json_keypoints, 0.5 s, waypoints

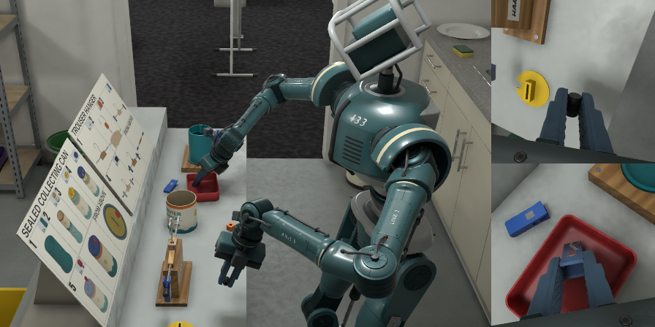R 434 -394 56, 37 -46 -81, -79 -62 0, 22. L 488 195 111, 33 -9 -94, -91 24 -34, 14. Base. Camera 744 1344 1104, -22 -84 -49, -97 25 1
{"right": {"points": [390.3, -339.0, 153.3, 450.8, -381.5, 56.6, 417.9, -407.3, 56.4]}, "left": {"points": [448.5, 205.9, 223.9, 472.6, 198.7, 105.4, 503.0, 190.6, 116.8]}, "base": [0.0, 0.0, 0.000]}

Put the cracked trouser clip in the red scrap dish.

{"right": {"points": [397.2, -348.1, 143.5, 439.5, -368.9, 31.3, 407.9, -393.5, 31.2]}, "left": {"points": [449.4, 205.6, 223.9, 479.1, 196.5, 107.5, 497.3, 191.5, 114.3]}, "base": [-0.5, 0.2, 0.000]}
